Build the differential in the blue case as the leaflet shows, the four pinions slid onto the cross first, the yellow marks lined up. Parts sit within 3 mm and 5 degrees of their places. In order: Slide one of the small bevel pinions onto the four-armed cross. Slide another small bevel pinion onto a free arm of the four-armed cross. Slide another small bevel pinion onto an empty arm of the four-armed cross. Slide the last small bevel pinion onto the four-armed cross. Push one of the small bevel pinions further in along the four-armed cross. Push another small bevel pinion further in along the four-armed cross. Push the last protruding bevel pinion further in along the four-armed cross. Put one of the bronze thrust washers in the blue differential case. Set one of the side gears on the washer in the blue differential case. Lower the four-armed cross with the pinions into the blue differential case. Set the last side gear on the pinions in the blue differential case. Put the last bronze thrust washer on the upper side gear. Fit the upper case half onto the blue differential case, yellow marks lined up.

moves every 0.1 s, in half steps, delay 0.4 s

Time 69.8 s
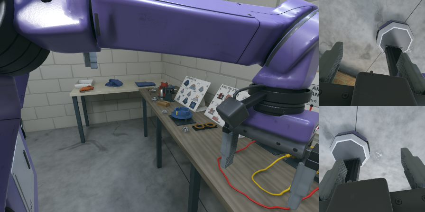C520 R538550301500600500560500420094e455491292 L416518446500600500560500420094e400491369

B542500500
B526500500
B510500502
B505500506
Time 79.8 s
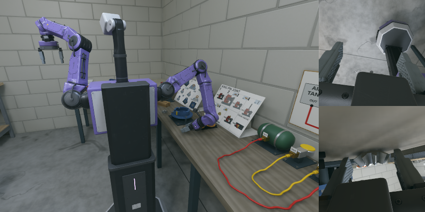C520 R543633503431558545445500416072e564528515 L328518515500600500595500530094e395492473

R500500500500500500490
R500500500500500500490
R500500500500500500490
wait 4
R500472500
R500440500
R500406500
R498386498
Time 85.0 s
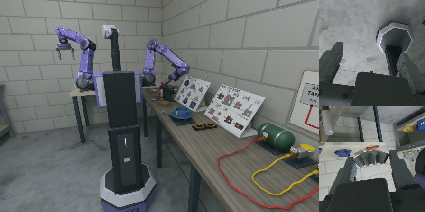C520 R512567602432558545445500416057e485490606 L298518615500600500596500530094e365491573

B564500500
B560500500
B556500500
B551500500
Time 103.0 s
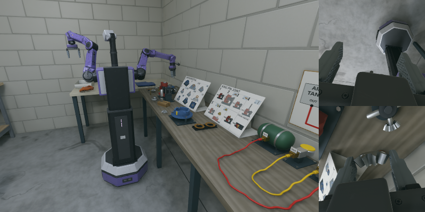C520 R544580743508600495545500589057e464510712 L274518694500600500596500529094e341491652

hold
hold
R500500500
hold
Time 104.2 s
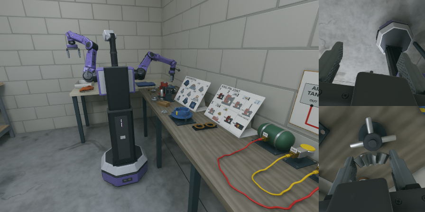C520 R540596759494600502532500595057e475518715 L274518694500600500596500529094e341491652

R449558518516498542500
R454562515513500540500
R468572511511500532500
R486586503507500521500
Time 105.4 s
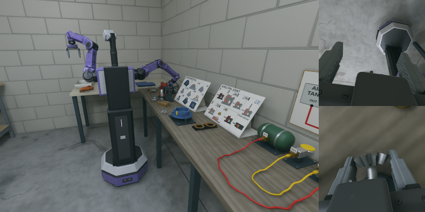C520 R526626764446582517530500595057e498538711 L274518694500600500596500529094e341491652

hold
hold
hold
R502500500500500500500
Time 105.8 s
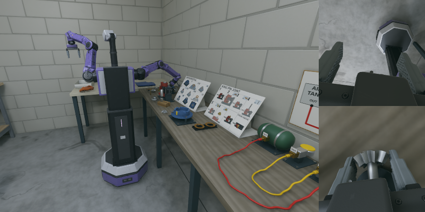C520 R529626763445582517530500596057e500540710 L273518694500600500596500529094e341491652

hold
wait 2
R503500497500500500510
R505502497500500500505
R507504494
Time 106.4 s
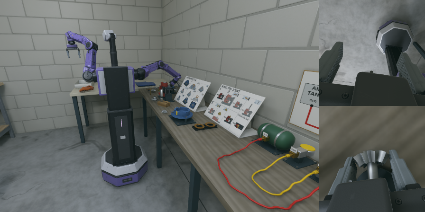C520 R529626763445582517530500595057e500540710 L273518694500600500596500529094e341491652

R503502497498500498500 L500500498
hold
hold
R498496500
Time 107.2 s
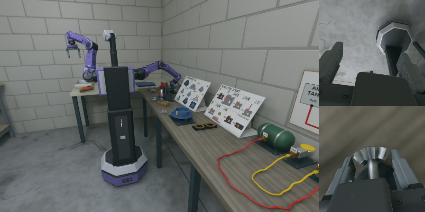C520 R530626762445582517530500595062e500541710 L274518694500600500596500529094e341491652

R497392462495518487500e444388486 L500500500
R499386443491528479503e420376483
R500382428488536476500e401376479
R500380420488540474500e394386475
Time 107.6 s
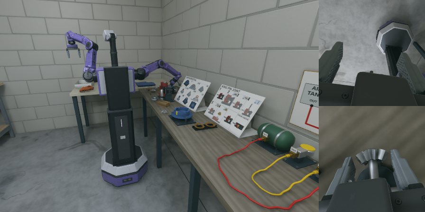C520 R530621762446582517530500595062e500536709 L274518694500600500596500529094e341491652

R500386412486540474500
R499396406482540475500
R497412398480540476500
R496428390478542476504e396456485
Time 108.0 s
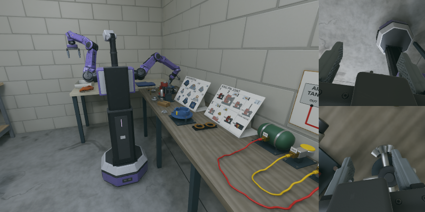C520 R530603755456588520543500590065e488517706 L274518694500600500596500529094e341492652

R493448380477542479500e400472492
R491464371475542479503e407484498
R489480361473540481500e418496502
R487490353474540483500e428504508
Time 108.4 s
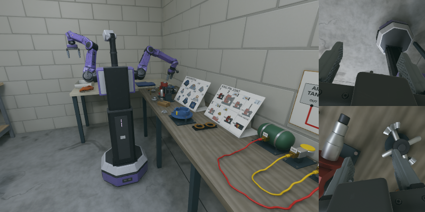C520 R530585740475594521562499578065e471502701 L274518694500600500596500529094e341492652

R486498349472540484500e440512516
R486500347470540486503e451516521
R486502347470540486500e463522525
R485502345469542489500e476526528
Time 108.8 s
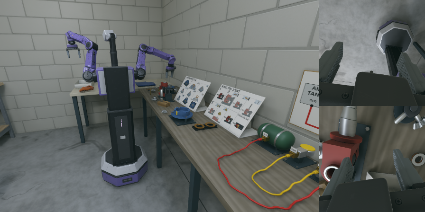C520 R529578719491599513579499561070e455498700 L274518694500600500596500529094e341491652

R483500346467542491500e491528533
R483498346468542493500e506530536
R483498346468540493500e521530536
R481498344466540495504e537532537
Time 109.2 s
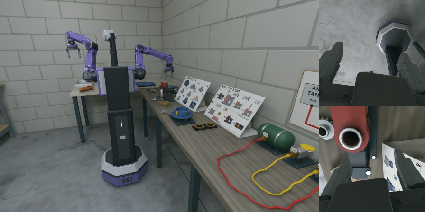C520 R527578694501600499591500541073e446500702 L274518694500600500596500529094e341491652

R481498344465540498500e553532535
R479498345465542500500e571532531
R480498347466542502500e585532524
R478498347466542504500e600532516
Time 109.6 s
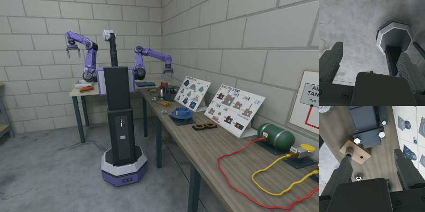C520 R525578669504598482598500519073e446504707 L274518694500600500596500529094e341492652

R479504351466542504500e612536507
R477512355466540506503e621542499
R478528366467540508500e627550492
R480544375467540509500
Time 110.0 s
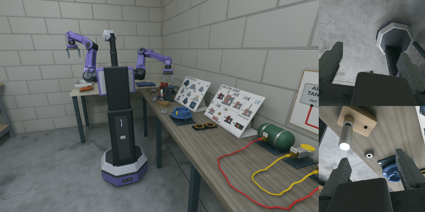C520 R522577644498594465600500495077e456508711 L274518694500600500596500529094e341491652

R481564389468540511500
R481584400468540513503
R482600410471540515500
R481610416471542517500
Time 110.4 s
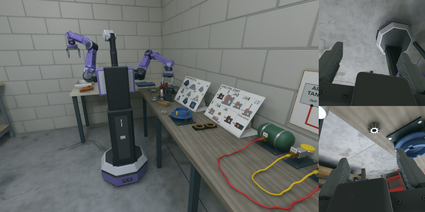C520 R519579620485586451596500472080e475514711 L274518694500600500596500529094e341491652

R482616422473542518500
R483618424473540518500
R485606434477534517500
R486586448483528514503
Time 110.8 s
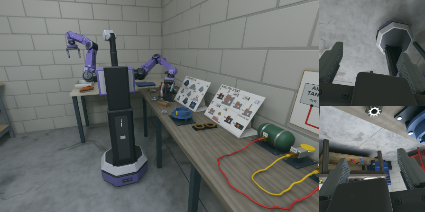C520 R516592603467575443587500451083e497525706 L274518694500600500596500529094e341491652

R490556465490518509500
R494530483
hold
hold
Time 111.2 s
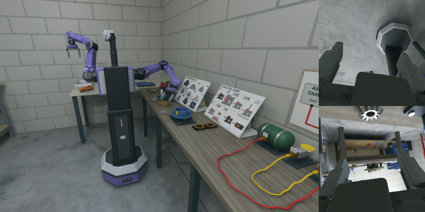C520 R513610591446562443573500432083e514542694 L274518694500600500596500529094e341491652

hold
hold
hold
hold
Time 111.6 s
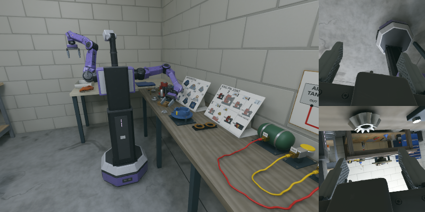C520 R512618587439557445567500426086e518548687 L274518694500600500596500529094e341491652

R495518497500510500486
R491538496500520500500
R486558493500528500500
R487564495500528500500
R491560496500522500500
R493550497
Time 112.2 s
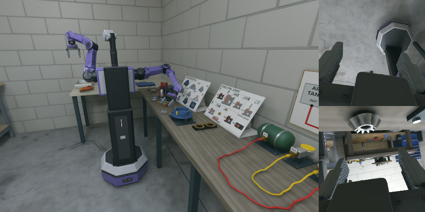C520 R512618587439557445567500426086e518549687 L274518694500600500596500529094e341491652

R498536498
R498528500 L498500500
hold
R500508500
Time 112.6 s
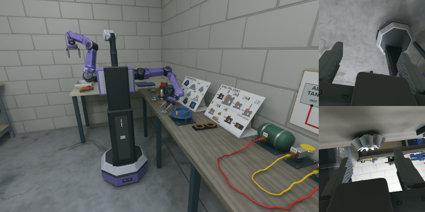C520 R510628586431557455555500416072e522555679 L274518694500600500596500529094e341491652

hold
hold
R500500500500500500460
R500500500500500500460
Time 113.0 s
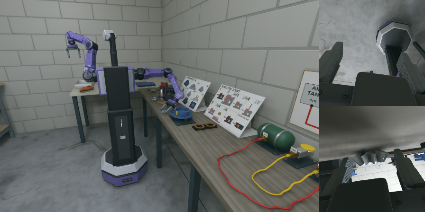C520 R509633586430557457553500415072e523558677 L274518694500600500596500529094e341491652

R500500500500500500460
R500500500500500500490
R500500500500500500490
R500500500500500500490
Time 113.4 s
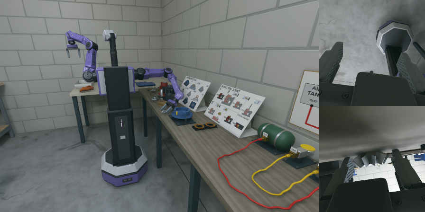C520 R509633586430557456553500415058e523558677 L274518694500600500596500529094e341491652

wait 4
R500468500
R501434504502500500500
R504398516503498495500
R505382532506494490500
R508374545508490488500
R512372553509488488500
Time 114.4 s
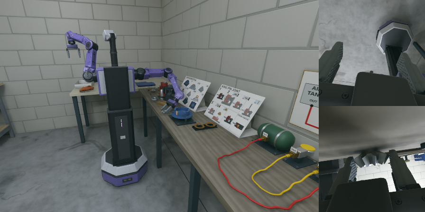C520 R509631586430557456553500415057e522558677 L274518694500600500596500529094e341491652

R513374559509488488500
R513374559511488487500
R513374559511488487500e440438563
R512376561511488485500e439442555
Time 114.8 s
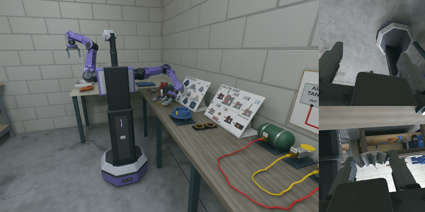C520 R511613591436562456556500417057e519549687 L274518694500600500596500529094e341491652

R513384567511488487500
R514394573511488487500
R519412584513488487500
R521428594513488487500
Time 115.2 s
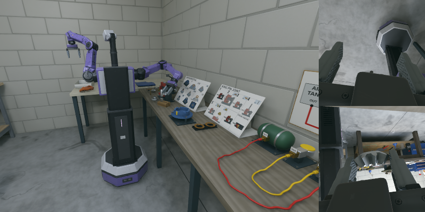C520 R513592600444570455562500422057e510539699 L274518694500600500596500529094e341491652

R522448608513488487500
R523464618514488489500e412472547
R525482630514488489500e409478543
R527492635514486489500e408482539
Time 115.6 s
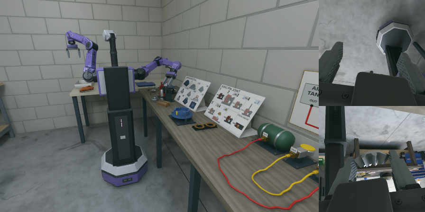C520 R516575613453577456568500427057e499531707 L274518694500600500596500529094e341492652

R530500641514486489500e409480531
R528500643514488489500e413480522
R528502643516488488500e421480514
R528500643516488488500e428480508
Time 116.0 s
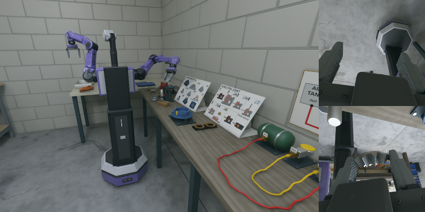C520 R519569632462583459573500432057e484525715 L274518694500600500596500529094e341492652

R528500643516486488500e437480502
R529502645516488490500e446480498
R529502645516488490500e456482496
R529502645516488490500e466482493
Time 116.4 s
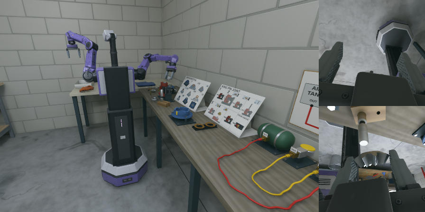C520 R524570656471588463578500438057e469523719 L274518694500600500596500529094e341492652

R529500645516486490500e474484494
R529500647516486490500e484486493
R529500647518486490500e492490494
R529502647518488490500e501492494
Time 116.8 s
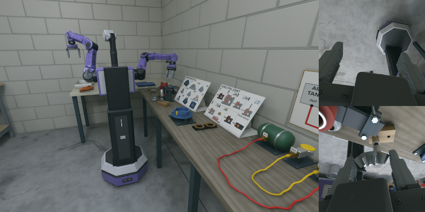C520 R528570679479593469583500444057e460520720 L274518694500600500596500529094e341492652

R529506645518488490500e507496496
R528510643519488492500e515502501
R528520639519486492500e520510506
R525534636519486492500e523520509
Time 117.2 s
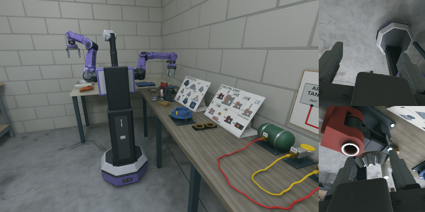C520 R533570703486596476587500451057e456518719 L274518694500600500596500529094e341491652

R523550630519486492500e524530515
R524566624519488492500e525538519
R523578620519488492500e527544520
R521584612519488494500e527550520
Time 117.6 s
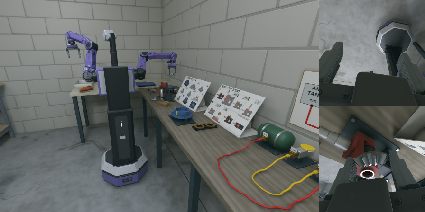C520 R537572726492598484590500457057e458518719 L274518694500600500596500529094e341491652

R518576596517488494500
R513562575513492495500
R508538545
R503518524506498499500
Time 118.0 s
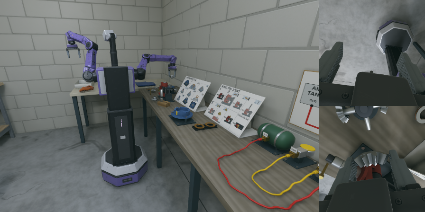C520 R540583746497600493593500464057e462524722 L274518694500600500596500529094e341491652

R502504508
hold
hold
hold
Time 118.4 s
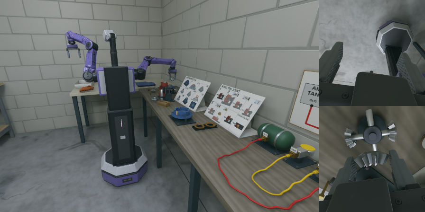C520 R542593758500600499595500468057e465530724 L274518694500600500596500529094e340492652

R505512511509500496500
R512528524519500494500
R517544537530502489500
R521552547538502487500e486524511
R522556550542502484500
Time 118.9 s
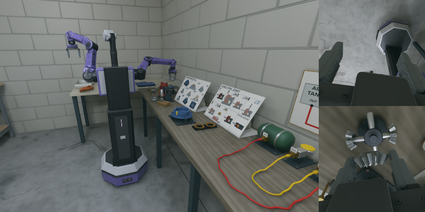C520 R543593758500600501595500469057e466531724 L274518694500600500596500529094e340491652

R522556552544502484500
R522556552544502484500
R522556550544502484500
R521560547542504484500e500532508
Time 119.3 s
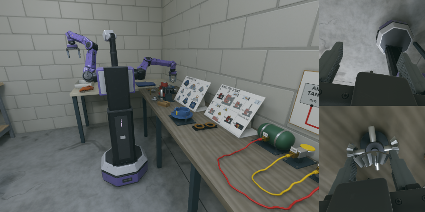C520 R545599764504599514595501468057e465533725 L274518694500600500596500529094e341491652

R519568537536504486500e502540510
R511580520524502490500
R502586500515500493500
R494568483
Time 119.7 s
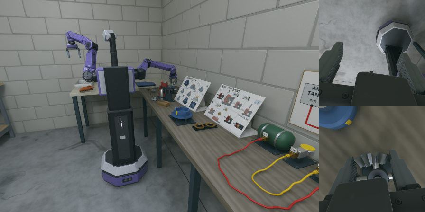C520 R548609772512592538595501468057e464537727 L274518694500600500596500529094e341491652

R490538474
R488512472
R488500474
R489498478
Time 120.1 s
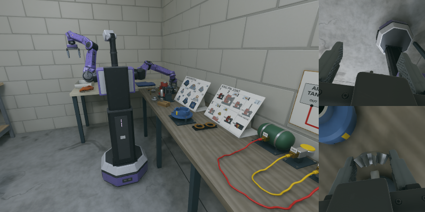C520 R551621777518584552594500466057e465544728 L274518694500600500596500529094e341491652

R494500481
R495502489
hold
hold
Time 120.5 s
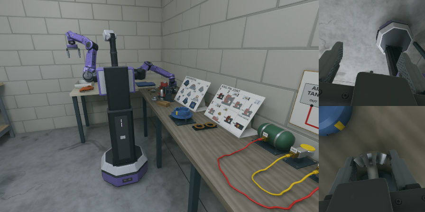C520 R549626773519582553594500466057e464544729 L274518694500600500596500529094e341491652

hold
R500500500500500500500
hold
hold
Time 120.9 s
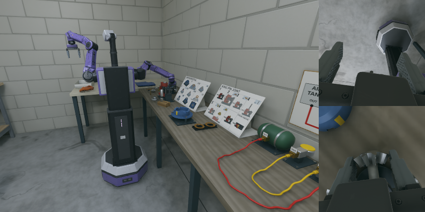C520 R548626770519582553594500466057e463543728 L274518694500600500596500529094e341491652

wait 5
R500500500500500500510
R500502500500500500505
hold
R500502500498500500500
hold
hold
R500492500
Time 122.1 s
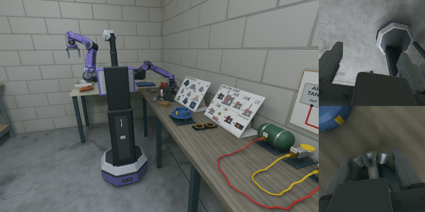C520 R548626770519582553594500466067e463543728 L274518694500600500596500529094e341491652

R500472500
R498448500500502502500
R496430501498506502500
R491426504495512503500e468468495
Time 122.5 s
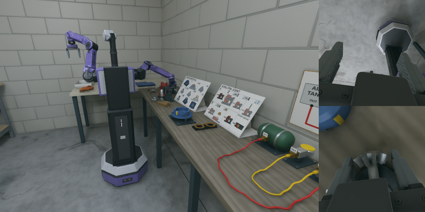C520 R548626770519583553594499466062e464543728 L274518694500600500596500529094e341491652

R486436509487522505500
R479450515481532508503
R475462518478540511500
R474468520478544513500
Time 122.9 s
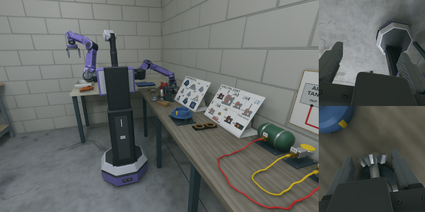C520 R548620771519583552594500465062e462539728 L274518694500600500596500529094e341491652

R472472521478544513500
R470474521479544515500
R468480522481544517500e493512504
R464484523482546519503
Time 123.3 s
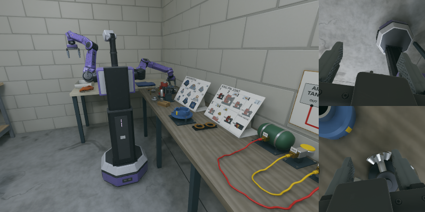C520 R545610772523588542587500451065e455536727 L274518694500600500596500529094e340492652

R463490525484546520500
R461494525484546520500
R459498528486544522500
R458500530486544522500
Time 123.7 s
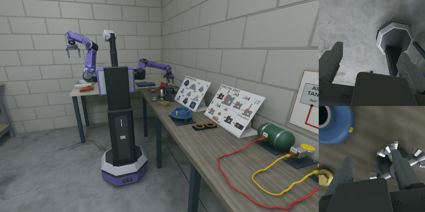C520 R540606776523594525573500431065e453537728 L274518694500600500596500529094e340492652

R456500531489544523500
R458500530491544525503
R456500531492544527500
R456500533494544526500
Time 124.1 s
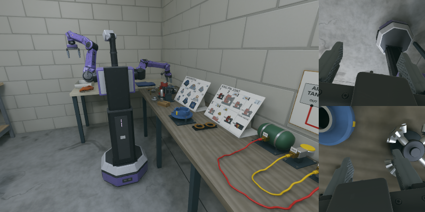C520 R533605780517598510553500415068e455538728 L274518694500600500596500529094e341491652

R457500534496544526500
R457500534498544525500
R455500537500544527500
R455498537500544527503
